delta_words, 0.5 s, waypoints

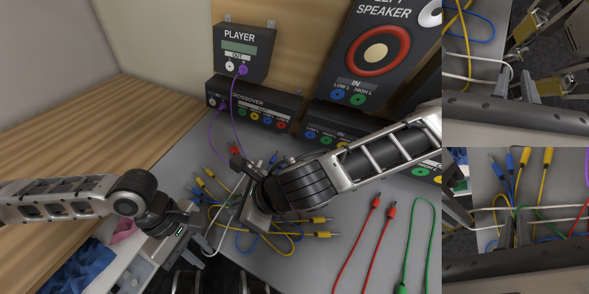R 32 409 161, -43 89 18, 40 0 92, 7. L -39 430 66, 49 82 -30, -52 0 -85, 21. Base. Head 0 49. Camera 1242, 0 75 66, 100 0 0

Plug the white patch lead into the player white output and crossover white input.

R right 0 tipaway 0 close 7 L right 2 down 3 tipaway 0 close 21
